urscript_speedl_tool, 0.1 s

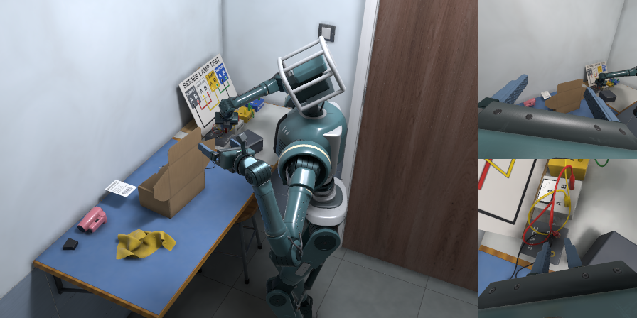R -66 1365 2199, -3 85 53, 100 3 2, 28. L -70 910 1360, -59 7 81, 79 25 55, 110. Base. Camera 1460, 0 58 82, 100 0 0

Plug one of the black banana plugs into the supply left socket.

speedl(in_tool([-0.025, -0.036, -0.073, 0.09, -0.54, 0.40]), a=5) # right
rq_move(191) # right
speedl(in_tool([0.000, 0.000, 0.000, 0.00, 0.00, 0.00]), a=5) # left
rq_move(0) # left
set_base([0.000, 0.000, 0.00])
